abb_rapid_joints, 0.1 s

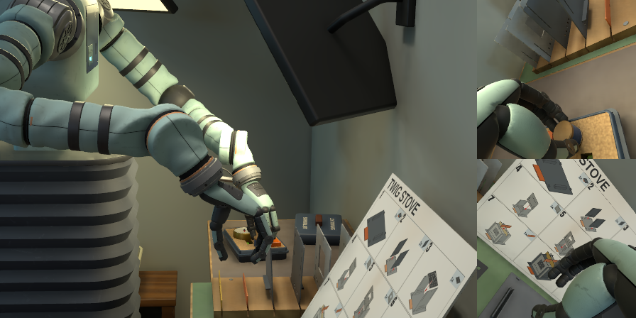R joints -21 69 15 99 84 -56 17, 350 -565 187, 0 0 -100, 100 -9 0, 33, tips 12 17 104, 18 62 105, 3 62 105. L joints 43 17 -67 81 45 -55 39, 422 -62 49, 0 0 -100, -65 76 0, 19, tips 13 -23 104, 18 -55 105, 4 -55 105. Torso joints 357. Camera 286 -1657 568, 6 98 -21, 100 -5 1
T_ROB_R: MoveAbsJ [-21.5,69.0,14.8,98.6,84.2,-55.5,17.0], vmax, fine, tool0;
T_ROB_R: g_MoveTo 32.7;
T_ROB_R: Set_thumb [12.2,16.7,104.3];
T_ROB_R: Set_index [17.5,62.1,105.3];
T_ROB_R: Set_middle [3.0,62.0,105.0];
T_ROB_L: MoveAbsJ [43.4,16.6,-67.2,80.6,44.8,-55.4,38.9], vmax, fine, tool0;
T_ROB_L: g_MoveTo 19.1;
T_ROB_L: Set_thumb [13.0,-23.4,104.0];
T_ROB_L: Set_index [18.3,-55.1,105.4];
T_ROB_L: Set_middle [3.6,-55.0,105.1];
Set_torso [357.3];

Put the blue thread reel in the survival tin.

T_ROB_R: g_MoveTo 32.9;
T_ROB_R: Set_thumb [12.3,16.8,104.3];
T_ROB_R: Set_index [17.6,62.6,105.4];
T_ROB_R: Set_middle [3.0,62.0,104.9];
T_ROB_L: MoveAbsJ [43.2,16.3,-67.4,79.6,44.4,-54.4,38.4], vmax, fine, tool0;
T_ROB_L: g_MoveTo 4.2;
T_ROB_L: Set_thumb [13.8,-35.7,100.6];
T_ROB_L: Set_index [17.6,-46.5,103.1];
T_ROB_L: Set_middle [3.9,-50.4,103.7];
